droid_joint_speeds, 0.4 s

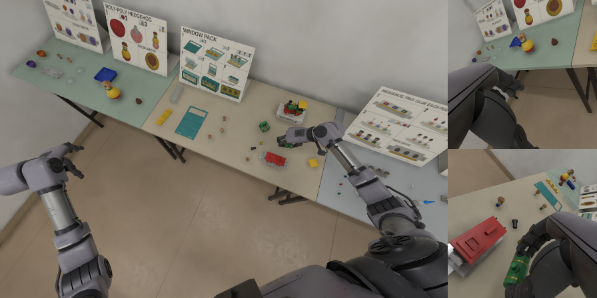R joints -7 43 93 75 -62 -66, 405 -434 90, 8 -4 -100, 54 84 1, 48, tips 14 15 124, 23 78 125, 5 79 125, -12 42 56, -28 39 52. L joints 24 24 90 24 -77 0, 593 425 250, 0 0 -100, -100 0 0, 96, tips 15 12 123, 26 -105 124, 5 -106 125, -16 -106 122, -40 -102 103. Torso joints 595. Base. Camera 212 -20 882, 34 -13 -93, -36 -93 0

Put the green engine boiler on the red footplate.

[0.47, -0.22, -0.49, 0.22, -0.81, 0.53, 0.65, 0.000, 0.000, 0.000, 0.000, 0.000, 0.000, 0.000, 0.000, 0.000, 0.000, 0.000, 0.000, -0.001, 0.004, -0.004, 0.00, 0.00, 0.00, 0.00, 0.00, 0.00, 0.00, 0.000, 0.000, 0.000, 0.000, 0.000, 0.000, 0.000, 0.000, 0.000, 0.000, 0.000, 0.000, 0.000, 0.000, 0.000, 0.000, 0.000, 0.000, 0.000]
